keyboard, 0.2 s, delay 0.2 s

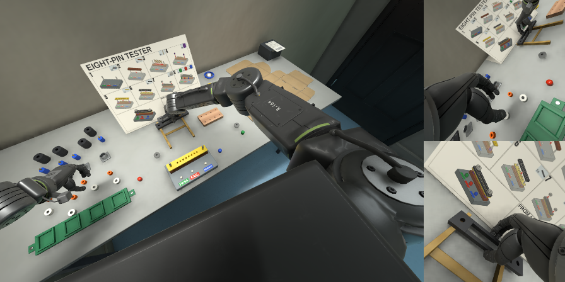R -198 608 494, 0 100 0, -55 0 83, 26, tips 12 19 104, 20 57 105, 6 58 105, -8 34 52, -18 33 47. L -414 497 143, 0 100 0, 21 0 -98, 30, tips 13 -18 105, 20 -61 106, 6 -60 106, -8 -33 55, -18 -33 50. Base. Camera 1433, 0 86 51, 100 0 0

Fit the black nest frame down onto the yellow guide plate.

R> d12 r27 s28 x15 ring 0 0 -1 little -1 0 -1
